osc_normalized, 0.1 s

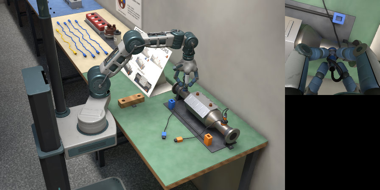R 609 48 141, 0 0 -100, 46 89 0, 28, tips 0 -24 157, 24 0 157, 0 23 157, -24 0 158. Base. Camera -210 -1246 1118, 33 75 -57, 92 -40 0

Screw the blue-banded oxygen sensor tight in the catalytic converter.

[-0.001, -0.002, -0.001, 0.000, 0.000, 0.000, 0.78, 0.000, 0.000, 0.000, 0.000, 0.000, 0.000, 0.000, 0.000, 0.000, 0.000, 0.000, 0.000, 0.000, 0.000, 0.000]
